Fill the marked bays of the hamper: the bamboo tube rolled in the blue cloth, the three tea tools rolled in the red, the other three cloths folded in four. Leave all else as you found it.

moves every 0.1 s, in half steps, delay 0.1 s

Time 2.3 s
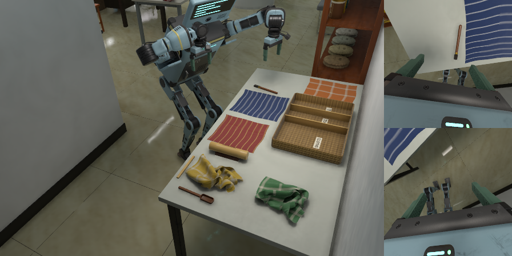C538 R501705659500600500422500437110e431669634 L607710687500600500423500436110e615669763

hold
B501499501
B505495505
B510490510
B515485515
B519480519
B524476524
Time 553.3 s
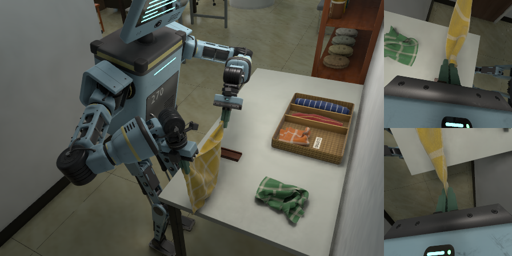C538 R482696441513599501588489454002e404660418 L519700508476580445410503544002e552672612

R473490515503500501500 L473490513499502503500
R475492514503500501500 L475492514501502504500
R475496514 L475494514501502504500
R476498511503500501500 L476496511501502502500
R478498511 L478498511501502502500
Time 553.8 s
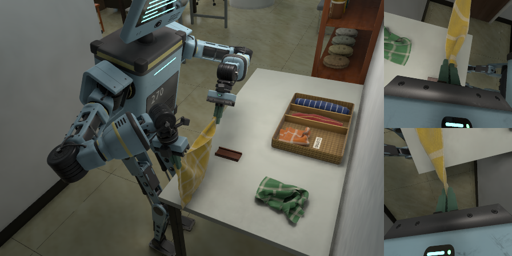C538 R475694445512599502588490454002e398657419 L512698512473579445411501545002e552672613

R487498505 L486500508
hold
hold
hold
hold
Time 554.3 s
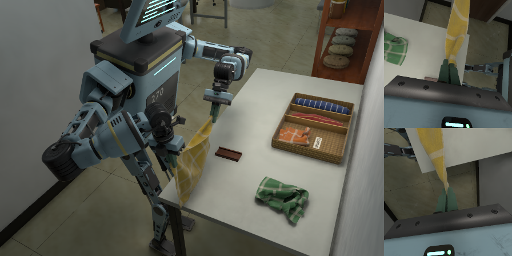C538 R473693446512599503588491454002e396657419 L509698513472579446411500546002e552672613

hold
hold
hold
hold
hold
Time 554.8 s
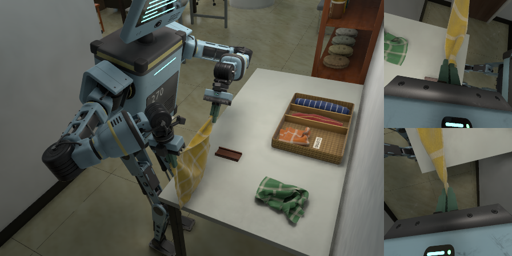C538 R473693446512599503588491454002e396657419 L509698513472579446411500546002e552672613

hold
hold
hold
hold
hold
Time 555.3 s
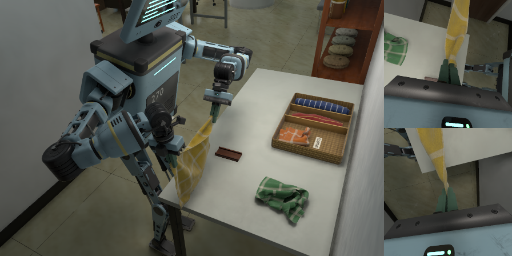C538 R473693446512599503588491454002e396657419 L509698513472579446411500546002e552672613

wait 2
R507508497 L507508497
R514516492 L514516492
R518520491497500499500 L520520490
R518518491 L520518490499498498500
R518518491497502499500 L518518491
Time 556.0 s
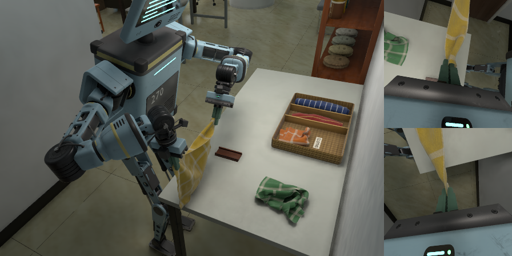C538 R476697444512599502588490454002e399659419 L512701512472579446411501546002e551674613

R518520491 L518520491499498498500
R520522490497500499500 L520522490
R519524488 L520524490499498498500
R522524489498500501500 L522524489
R522524489496500501500 L522524489501498497500
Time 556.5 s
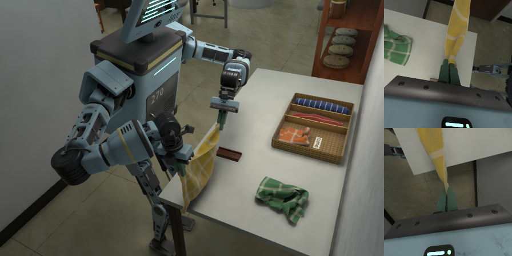C538 R481702442512599501588489454002e403662418 L517707509475579445411502545002e550677613

R524526489496500500500e519508499 L524526489
R523526487 L524526489
R525526486 L523528487499498498500
R527526485497500499500 L525526486
R528528485 L528526485
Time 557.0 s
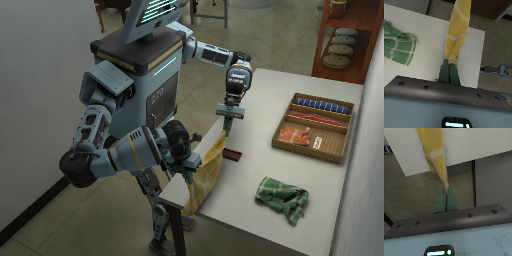C538 R487709438512599499588489454002e408666418 L524714506477580445410504543002e549679612

R531526486497500499500 L531526486499498498500
R532524483 L533526485
R532522483497502499500 L533524485501498497500
R532522483 L532522483
R534522483496500500500 L532522483499500498500
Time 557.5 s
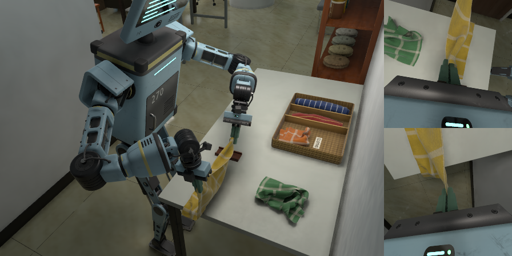C538 R496716434513599497588487454002e415670419 L532720502478580445410505543002e548681609

R534520483 L534520483499498498500e501498485
R534518483 L534518483499498498500
R534516483497500499500 L536514482
R534514483 L534516483501498497500
R534512483497500499500 L534512483
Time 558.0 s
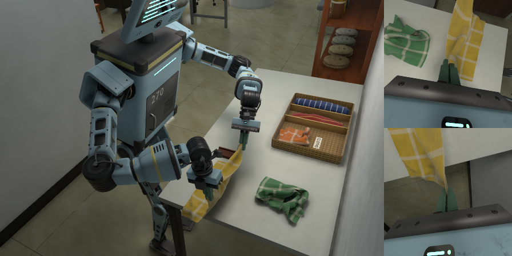C538 R505721429513599494588486454002e423673421 L541725497480581444409506542002e548682604

R536510482 L534510483
R534508483 L535508484
R532510483 L532510483
R527514487 L527514487
R520518490 L520520490499500498500
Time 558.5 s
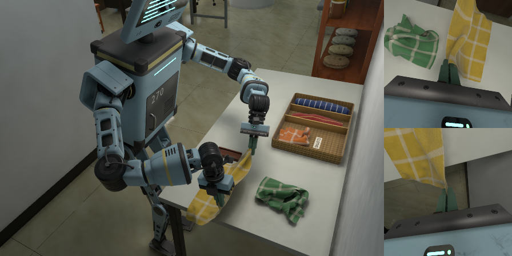C538 R514724425513599494588486454002e431675423 L550728492481581444409507541002e547682599

R512524493 L512526493
R505528496 L505528496
R498528501 L498526501
R491524505 L491524505
R486520508 L486522508
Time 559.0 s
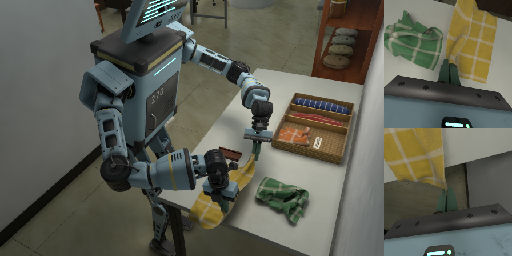C538 R515731424513599494588486454002e431678424 L552735491481581444409508542002e545685598

R484518508 L484518508
R489512504 L489510504
hold
hold
R500500500
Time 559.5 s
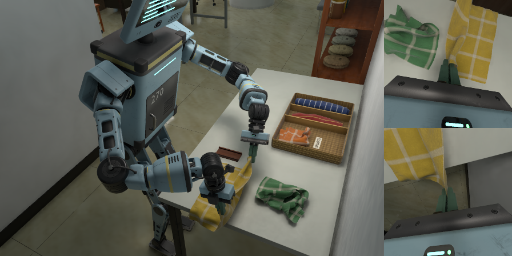C538 R513734425513599494588486455002e429679424 L549738493481581444409508541002e545687599

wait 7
R493502505499500498500 L493502505
R485506510497500497500 L485504510499498498500
R479508512497500497500 L482506514500496496500
R480508514499500496500 L482504514e503496518
R479508512499500496500 L479506512499498498500
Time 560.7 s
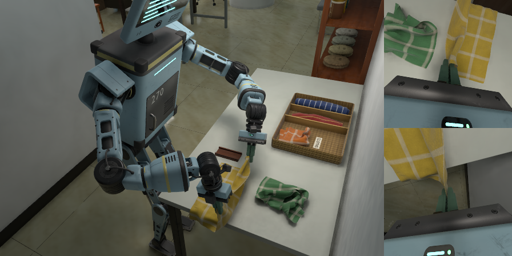C538 R510735427515599492588483455002e424679423 L546739495484581444409509540002e545687602

R478512515499500496500 L480506514499498496500
R474514516499500496500 L474510516500498496500
R472516517498500494500 L472510517
R472518517498500494500 L471512520501498497500
R471522520499500496500 L471514520500498496500
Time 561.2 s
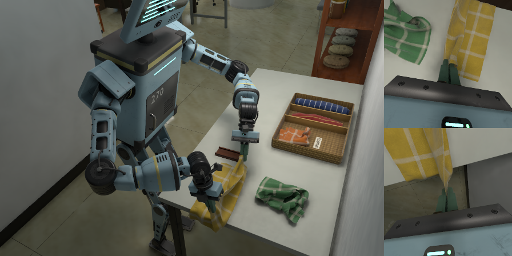C538 R503739431519598490587479455002e416679422 L540741499487582444408512539002e545689607

R469522519499500496500e471494496 L469514519500498496500
R469524519499500496500 L469516520499498498500
R470526518499502496500 L469518520499496498500
R473528519499500496500 L470518518500496496500
R472528517498500494500 L469520519500498496500
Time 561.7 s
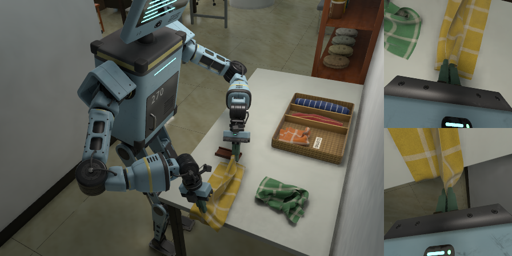C538 R495745437523597489586475455002e409679422 L531745504491582443408515536002e543693613

R473528515496500495500 L470520518500498496500
R475528514497500497500 L474520516
R480528514499500496500 L475520514499498496500
R483526511499500496500 L477518513499498496500
R482524509498500494500 L479516512500498496500
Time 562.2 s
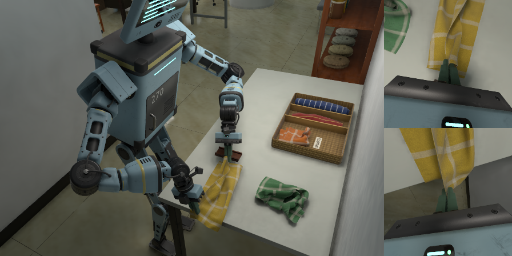C538 R489752441526596487585470456002e404680423 L524751509495582443408519535002e540697616

R484522508 L483516511
R486520508499500496500 L484516508500498496500
R490520506496500495500 L487514510500496496500
R491518505 L488512507e493506505
R493512505499500498500 L493508505499498498500e499500503
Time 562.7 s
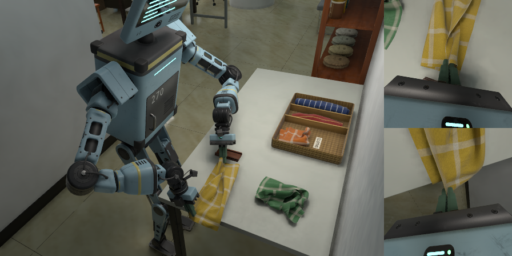C538 R485758443530594484584466457002e401681424 L520755511499582443408522532002e537701618

L496504501
hold
hold
hold
R498500501 L507498497
R494500502 L513496495
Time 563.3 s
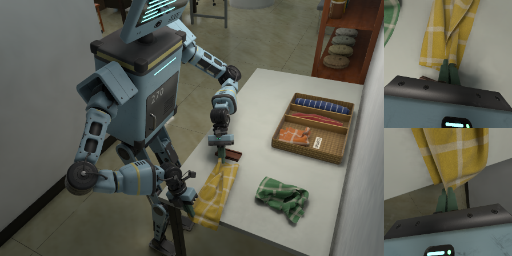C538 R484759443531594484583466457002e400681424 L519755512500582443408522532002e537700618

R493502503 L517494493
R493502503500500500510 L516496496500500500510
R491500504500500500508 L510498498500500500507
R491496504500500500513 L504500500500500500512
R491496505
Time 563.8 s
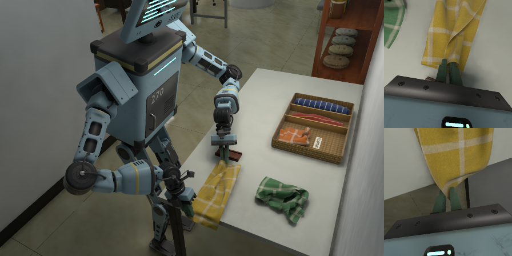C538 R482759444531594485583466457010e399681424 L522754511500582443408522532010e538699617

R491496505500500500515 L500500500500500500506
R491496504
R489494504 L499496503
R484480508 L499480513
R477464513 L500460528500500500504
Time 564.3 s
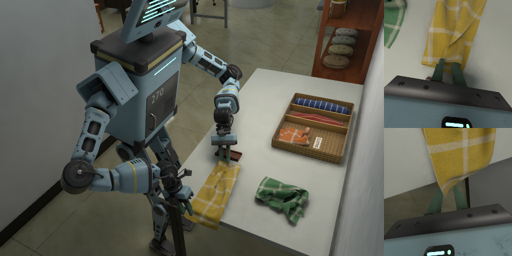C538 R480757445531594485583466457028e397678424 L522754511500582443408522532020e539698618

R472448515 L500444539
R471442513502502499503 L501440542
R482458503511510500500 L509448533
R495480491522518500500 L518458523501502502504
R502490482528522500500 L525462520500502504500
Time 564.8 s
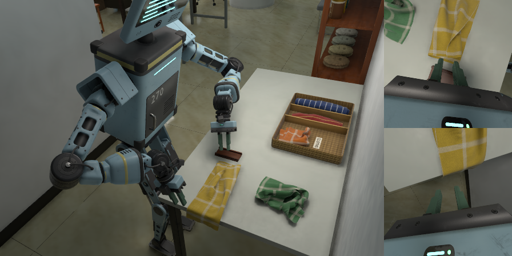C538 R474745448530595488581468451031e391669422 L523740520500582443408522532028e542691627

R500490478530524499504 L527458526500502504500
R498486477530524499500 L532452533500502504500
R498486473530524499500 L535448540500502504503
R499488470528522500500 L539446545499502503500
R500488468528522500505 L541448551499502503500
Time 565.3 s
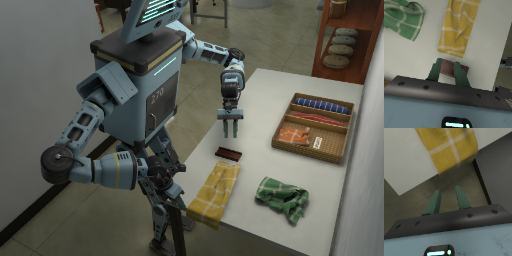C538 R474743441530595507568484428035e386662422 L532727529496582442408519534031e544680639

R500490468528524500500 L539450551500502504500
R500494468528524500500 L537454550500502504504
R500498472530524499500 L533460547500502504500
R501502476529522497505 L529468542
R500502478527522498500 L525472537501502502500
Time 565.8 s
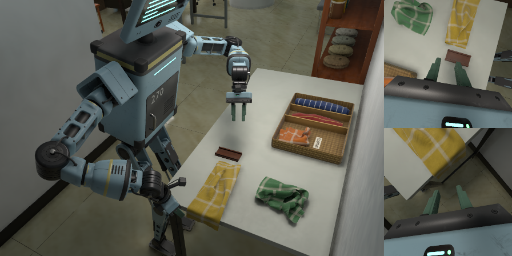C538 R473741433533591525551505414045e385659422 L542715542492581442408516535035e542670652

R500504483526522501500 L520476531499502503500
R501502491517514500500 L512486519499502503500
hold
hold
hold
